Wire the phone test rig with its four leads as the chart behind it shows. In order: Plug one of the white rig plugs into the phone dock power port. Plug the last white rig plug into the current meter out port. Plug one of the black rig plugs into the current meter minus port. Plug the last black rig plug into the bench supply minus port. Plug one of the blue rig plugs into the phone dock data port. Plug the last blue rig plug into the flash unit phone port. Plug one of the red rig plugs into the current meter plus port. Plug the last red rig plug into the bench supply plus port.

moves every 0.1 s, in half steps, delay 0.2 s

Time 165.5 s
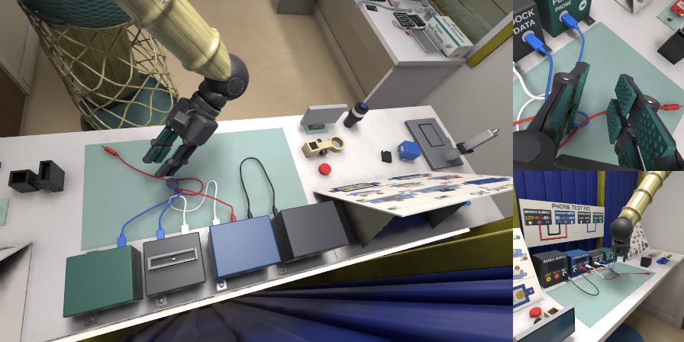C561 R471626315445568451434501575031e417503343

R447500527503538499500
R447502527502536501500
R448502525502538501500
R448500525499538502500e470502485
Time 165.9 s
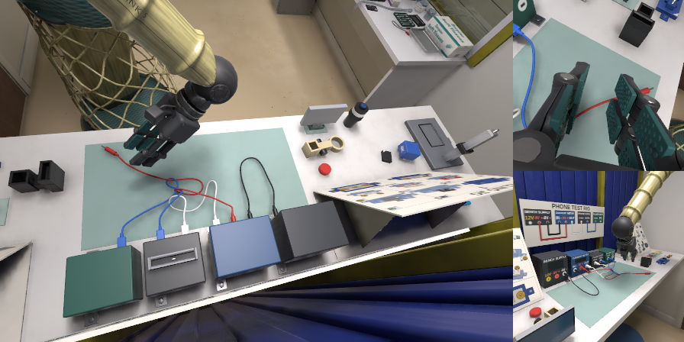C561 R459626321435570469457500590031e411502340

R448500525499538502500
R447502527501538503500
R450508526501538505500
R454518524501536505500e475514479
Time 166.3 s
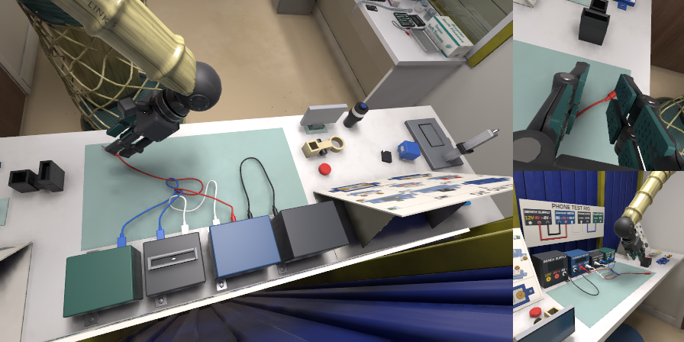C561 R448627326429569488483501599031e405502337

R458528520501536505500e478522473
R466540515501538505500e488530472
R478546510500534504500e497536473
R489546507501524503500
